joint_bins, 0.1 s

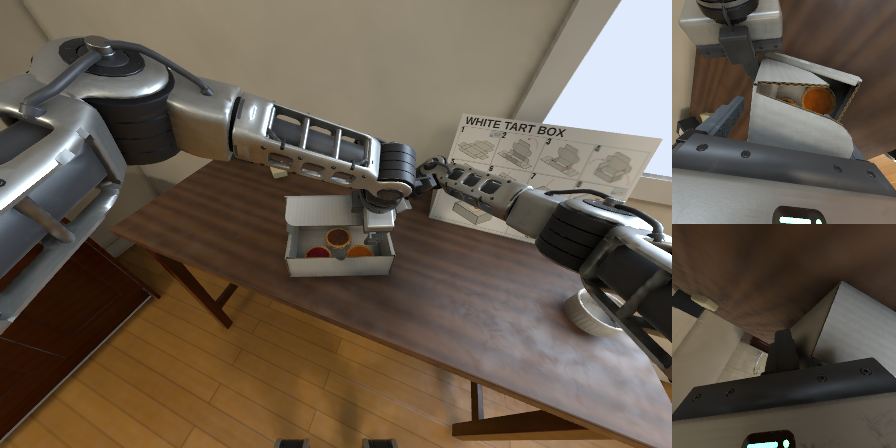R joints 69 24 -82 47 -51 57 -127, 599 -76 69, 12 77 -63, -76 -34 -56, 0. L joints 101 -2 -111 88 71 -72 9, 484 -71 144, 49 2 -87, -87 -3 -49, 105. Torso joints 469. Base. Head 0 46. Camera 120 0 493, 70 0 -72, 0 -100 0

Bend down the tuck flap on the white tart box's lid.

128 128 128 128 128 128 128 0 127 126 123 128 116 129 136 243 128 128 128 128 128 128
